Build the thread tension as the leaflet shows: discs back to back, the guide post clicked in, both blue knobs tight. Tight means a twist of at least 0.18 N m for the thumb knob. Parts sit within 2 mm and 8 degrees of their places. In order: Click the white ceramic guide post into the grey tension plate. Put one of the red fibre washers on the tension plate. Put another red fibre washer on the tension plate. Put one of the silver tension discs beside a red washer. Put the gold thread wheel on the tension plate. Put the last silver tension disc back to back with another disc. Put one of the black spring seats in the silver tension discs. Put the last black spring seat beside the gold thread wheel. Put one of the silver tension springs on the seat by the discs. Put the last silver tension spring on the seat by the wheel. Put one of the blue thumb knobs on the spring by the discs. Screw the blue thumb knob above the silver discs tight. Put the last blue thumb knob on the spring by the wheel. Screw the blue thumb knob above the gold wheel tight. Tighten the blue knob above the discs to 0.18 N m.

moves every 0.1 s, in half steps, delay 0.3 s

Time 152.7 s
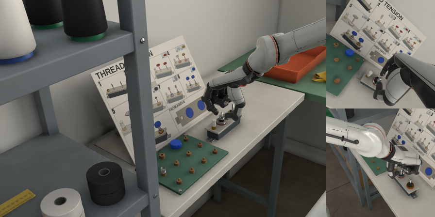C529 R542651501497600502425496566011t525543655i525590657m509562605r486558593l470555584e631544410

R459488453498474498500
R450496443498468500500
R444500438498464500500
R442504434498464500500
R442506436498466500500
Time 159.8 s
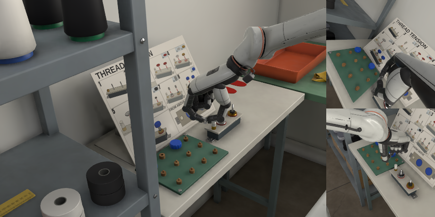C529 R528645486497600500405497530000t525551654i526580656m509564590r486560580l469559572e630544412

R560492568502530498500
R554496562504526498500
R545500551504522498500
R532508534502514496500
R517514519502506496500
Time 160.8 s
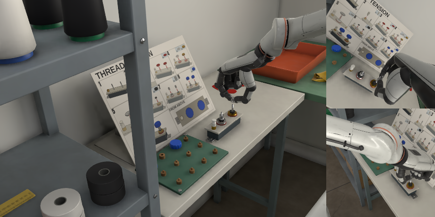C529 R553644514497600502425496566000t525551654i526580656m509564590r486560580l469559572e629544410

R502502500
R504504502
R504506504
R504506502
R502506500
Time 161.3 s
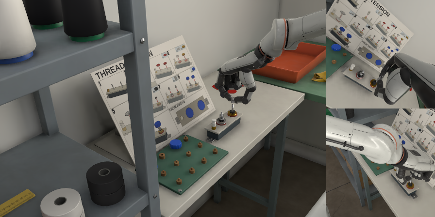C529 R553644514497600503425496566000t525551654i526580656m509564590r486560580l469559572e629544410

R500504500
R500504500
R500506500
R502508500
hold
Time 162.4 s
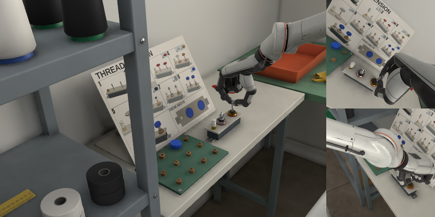C529 R553647515497600503425496566000t525551654i526580656m509564590r486560580l469559572e628544411

R504510500
R506506498
R506502498t501505498i501494497m500500499r500501499
Rt500503499i501495498
Rt500504498i501494497
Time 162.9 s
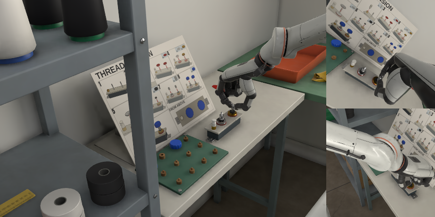C529 R553651515497600503425496566000t525551654i526580656m509564590r486560580l469559572e628544413

hold
hold
R500502500t500503499i501495498
R496502502t500502499i501496498
R496504500t500501500m500500501
R500504500t500501500i500498499m500500502r500500502l501499501
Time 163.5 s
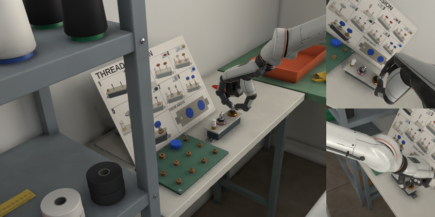C529 R554651515497600503425496566000t525551654i526580656m509564589r486561579l469559572e628544413

Rt500501500m500499504r500499503l501499503
R500500500500500502500i500499500m500499505r500499504l501498504
Rm500499505r500499503
hold
Rt500502499i500497499r500499502l501500501
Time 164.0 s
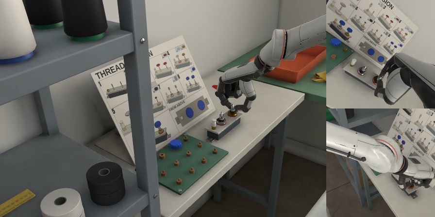C529 R553652515497600503425496566001t525550655i526580656m509563591r486560581l469558574e627544414

hold
hold
R500500498
hold
hold
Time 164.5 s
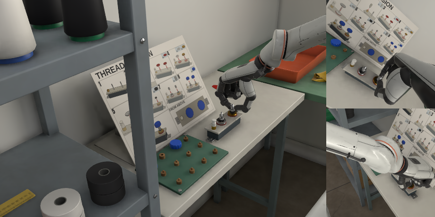C529 R553652515497600503425496566000t525550655i526580657m509562596r486559585l470557577e627544414

hold
R502500500
R502502500
hold
hold
Ri500498499m500500501
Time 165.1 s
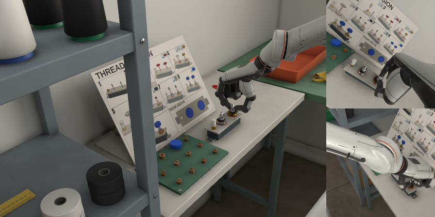C529 R553653515497600503425496566000t525550655i526580657m509562596r486558586l470557577e627544414

Rt500501500i500499500
Rt500499500i500501500m500500499
Rt500498500m500500499
Rt500498500i500502500
R500500500t500497500i499503500
Rt500495500i499507500m500500502r500500501l500500501
Rt500490500i499512499m500500503r500500503l500498503
Rt499486500i498515499m499502505r500498504l501498504
Rt499490500i498512500m499500507r500498505l501498504
Rt499494500i499507500m500499506r500499504l500500503
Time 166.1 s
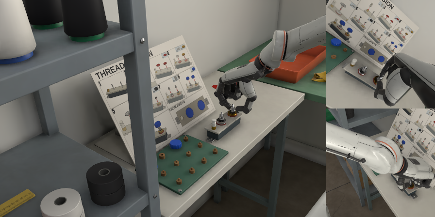C529 R553653515497600503425496566008t524545654i525586657m509562596r486558586l470557578e627544414

Rm500499504l500500502
Rm500500502r500501502l500501502
hold
hold
hold
hold
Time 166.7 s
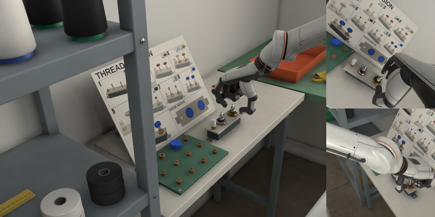C529 R553653515497600503425496566028t523532654i523601656m509562605r486557593l470555583e627544414

R502496500
R502490500
R500486498
R500482498
R493478491500498498500
R483476485500496498500
R468480470502492498500
R453484457504490498500
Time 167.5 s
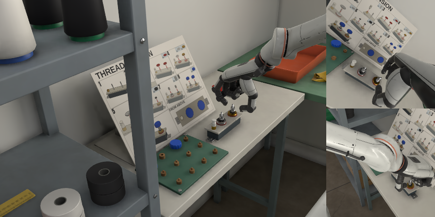C529 R553650515497600503425496566028t523532654i523601656m509562605r486558593l470556584e628544412

R440492444504486498500
R428496435504484496500
R424500431504482496500
R423502429504482498500
R423506427504482498500
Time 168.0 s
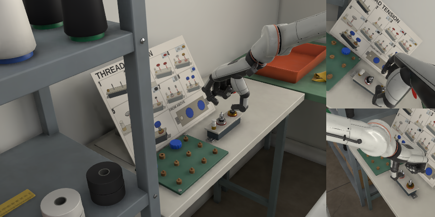C529 R543646505499600505420496559028t523532654i523601656m509562605r486558593l470556584e631544410

R423506429504482498500
R423506427504482498500
R425506429504482498500
R425506429502482498500
R425506427502482498500
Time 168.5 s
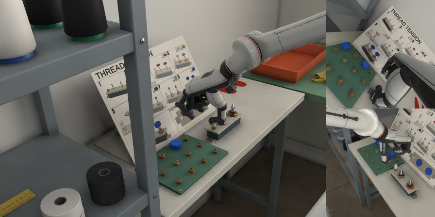C529 R522647486502599511411497545028t523532654i523601656m509562605r486558593l470556584e630544413

R425508427504482500500
R423510427504480500500
R428514433502482498500
R436518440502484498500
R451524455502488500500
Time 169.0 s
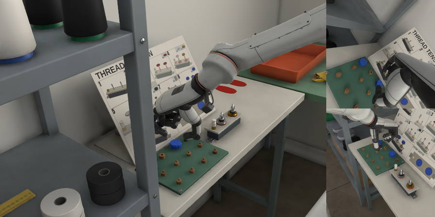C529 R501649467504599517404499530028t523532654i523601656m509562605r486558593l470556584e621544418

R464528466502490500500
R481526483500494502500
R494520494
R502510500
hold
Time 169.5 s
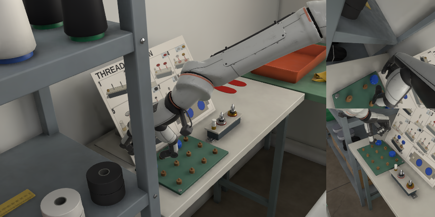C529 R485654453505598521401501516028t523532654i523601656m509562605r486558593l470556584e607546420

hold
hold
hold
hold
R504498502
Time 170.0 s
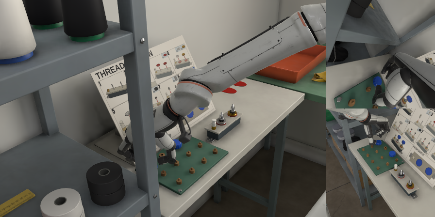C529 R484657452503598521401500516028t523532654i523601656m509562605r486558593l470556584e606546420

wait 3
R502506502
R502516504
R502522506
R502520506
R502516504500498500500
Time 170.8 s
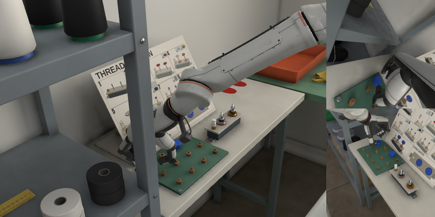C529 R484658452503598521401500516028t523532654i523601656m509562605r486558593l470556584e606546420

R504510504
R504504502
hold
hold
R500498500t501505500i500498500
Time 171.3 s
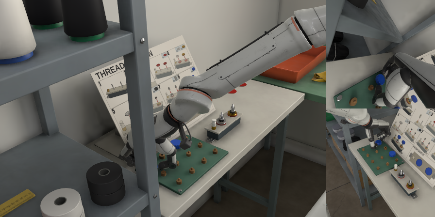C529 R484663453503598520401500515028t523532654i523601656m509562605r486558593l470556584e603547421

R500500502t501508500i501495500
hold
Ri500496500
Ri500496500
Rt500496500i500500501
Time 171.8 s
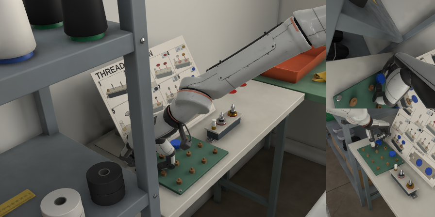C529 R484664453503598520401500515023t524536655i524599656m509562605r486558593l470556584e603547421

Rt500500499i500498499m500500499r500500499l500500499
Rt500504498i501495498m500500495r500500496l501500496
Rt501509497i502491497l501501496
Ri501492498m500500495r499500496l501501496
Rt501508498m500500496r499500496l501501496
Ri501493498m500500496r500500496
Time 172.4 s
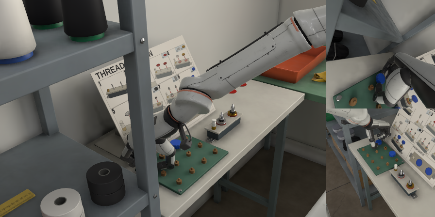C529 R484664453503598520401500515018t524539654i524594655m509562603r486558592l470556583e603547421

Rm500500496r500501496l500501497
Ri501492498m500500496r500501496l500501497
Rm500500496r500501496l500501497
Rm500500496r500501496l500501497
R500494498
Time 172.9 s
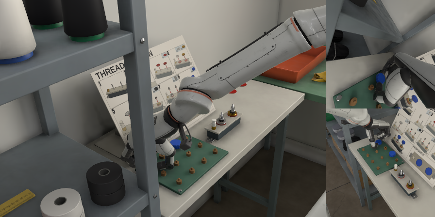C529 R484664453503598520401500515016t524540654i525593656m509562596r486558585l470557577e603547421

R500488498m500501497r499502498l500501498
R502480496
R504474498
R510470505500504500500
R517470515500506500500
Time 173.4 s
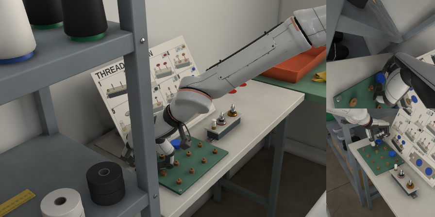C529 R484663453503598520401500515016t524540654i524593656m509563590r486559580l469559573e603547421

R534468528500510500500
R551468541500514500500
R567470554500520500500
R576474563500522498500
R582476570500522498500
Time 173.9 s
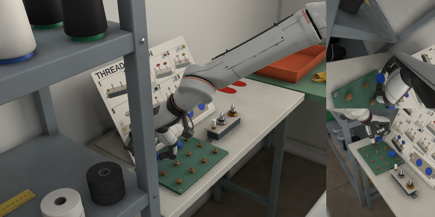C529 R486656455504598521402500518016t524540654i524593656m509563589r486560580l469559572e609546420

R585476572500524498500
R585478572500524498500
R583480572500524498500
R585480572502524496500
R584480570502524496500
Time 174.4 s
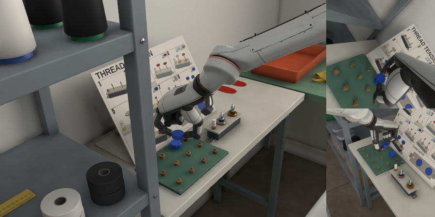C529 R508648473507598518408499538016t524540654i524593656m509563589r486560580l469559572e624544417

R582482570502524496500
R574486563502522496500
R564490556502518498500
R551496543502514498500
R532508526
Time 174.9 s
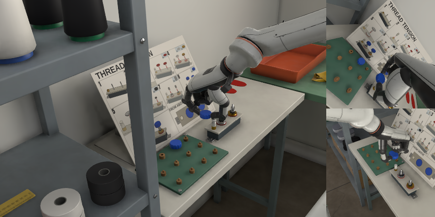C529 R530643491511598516418500558016t524540654i524593656m509563589r486560580l469559572e633544411

R517514513
R506510504
R502502502
hold
hold
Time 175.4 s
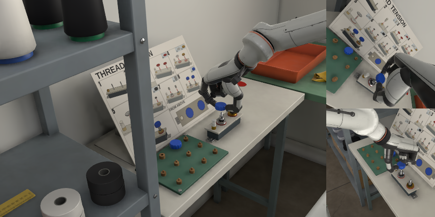C529 R542643501513598515425500566016t524540654i524593656m509563589r486560580l469559572e634545409

hold
hold
hold
R500500500
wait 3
R502502500
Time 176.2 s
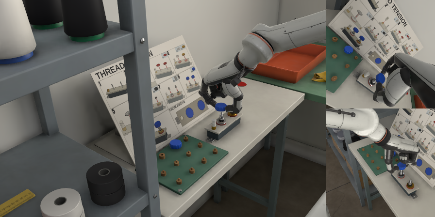C529 R542644501513598515425500566016t524540654i524593656m509563589r486560580l469559572e634545409

R502506500
R504508500
R502506500
hold
R500502500
R502506500
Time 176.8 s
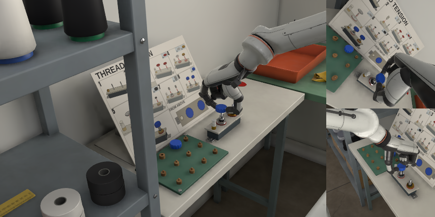C529 R542646501514598515425500566016t524540654i524593656m509563589r486560580l469559572e634544409

R502510498
R502508498
hold
R502506500
R502500500
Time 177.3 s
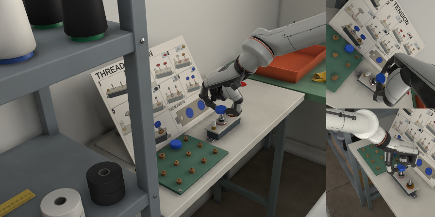C529 R542647501513598516425500566016t524541654i524593656m509563589r486560580l469559572e633544409

hold
R502500500
hold
hold
hold
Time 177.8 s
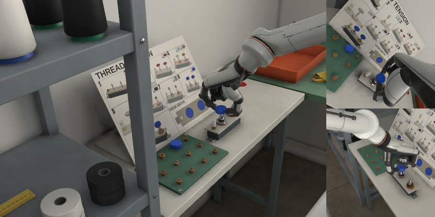C529 R542647501513598516425500566016t524541654i524593656m509563589r486560580l469559572e633544409

Rt500504499i501495498
Rt500501500i500499500
Rt500499500i500501500
Rt500499500i500501500
Rt500498500i500502500
Rt500497500i500502500
Rt499494501i499506500m500499505r500499502l501498503
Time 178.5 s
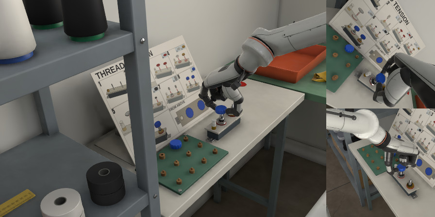C529 R542647501513598515425500566018t524539654i524594656m509563589r486560580l469559572e633544409

Ri499505500m500498509r500499505l500498505
Rm500498510r500499505l501497508
Rm500500509r500498509l501498507
R503500490498500502500m500501507l501500504
R504502464492500505500m500501505r500499507l501500502
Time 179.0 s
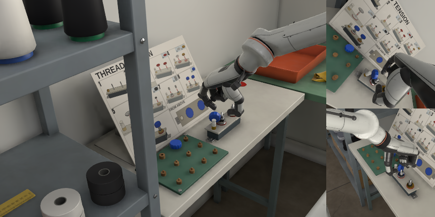C529 R542647501514598515425500566026t523534655i523600656m509562594r486559582l469558575e633544409

R507502458487500511500r500500503l500500503
R507500490487502513500r500500502
R509500521485502511500r500500501
R514500531485500511500l501500501
R522500526487500511500
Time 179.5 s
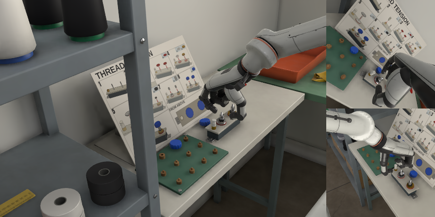C529 R543647495509599511425500566027t523532655i523601656m509562605r486557593l470556582e636545406

R529500516
R517500517
R478498537
R453500541
R467502512
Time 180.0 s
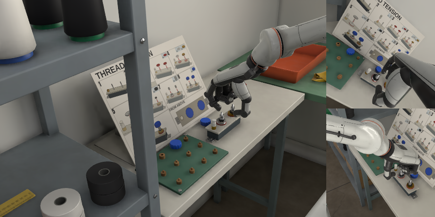C529 R546648500500600499425500566027t523532655i523601656m509562605r486557594l470556584e633545406

R487498479
R490496469
R481498477
R473500484
R485500483
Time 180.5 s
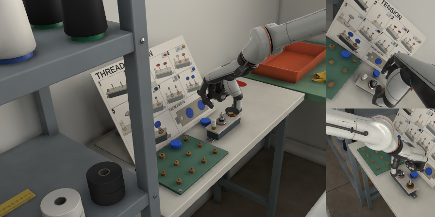C529 R540648504501600499425501566027t523533655i523601656m509562605r486557594l470556584e629544413

R524498464
R549498459
R535498488
R515500519
R514502531
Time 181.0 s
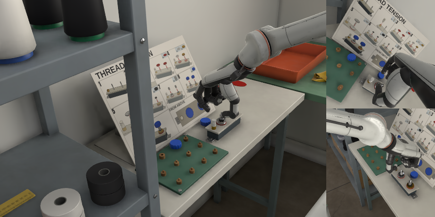C529 R537648499501600500425501566027t523533655i523601656m509562605r486557594l470556584e632544410

R521500523
R529500514
R515500517
R478500537
R453500541
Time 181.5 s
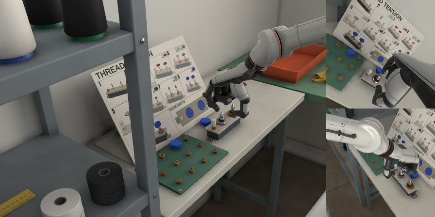C529 R544648499500600500425500566027t523533655i523601656m509562605r486557594l470556584e633545407

R467500510
R487498479
R490496471
R481498477
R473500484
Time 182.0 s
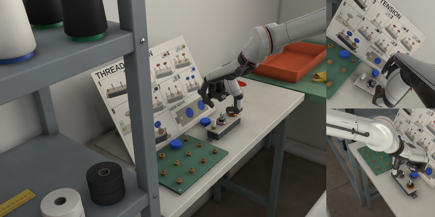C529 R540648506501600499425501566027t523533655i523601656m509562605r486557594l470556584e628544413

R485500483
R524498464
R549498459
R535498488
R515500519
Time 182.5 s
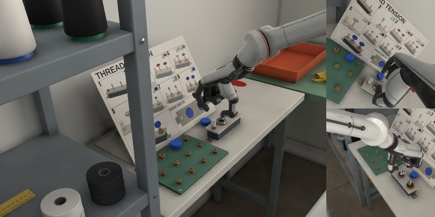C529 R536648500501600500425501566027t523533655i523601656m509562605r486557594l470556584e629544412

R512502529
R521500523
R529498514
R517498517
R478500537
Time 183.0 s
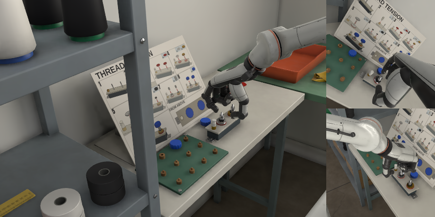C529 R543648498500600500425500566027t523533655i523601656m509562605r486557594l470556584e633545407

R453502541
R467502512
R485498481
R488496471
R480498475
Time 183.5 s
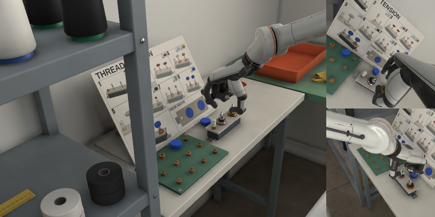C529 R542648506501600499425501566027t523533655i523601656m509562605r486557594l470556584e628544413

R473500484
R487500483
R524498464
R549498459
R535498490
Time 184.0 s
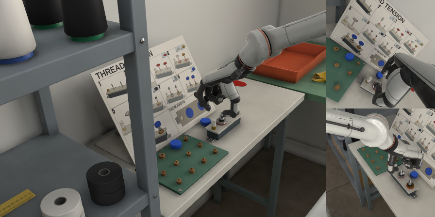C529 R537648501501600500425500566027t523533655i523601656m509562605r486557594l470556584e629544412

R515500521
R512500529
R521500523
R529500514
R517500517
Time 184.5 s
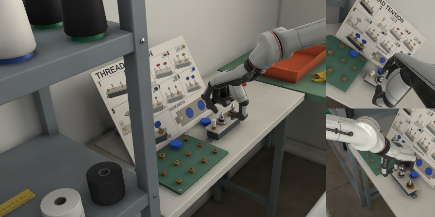C529 R543648497500600500425500566027t523533655i523601656m509562605r486557594l470556584e634545407

R476500536
R453500541
R467500512
R487498479
R488498469
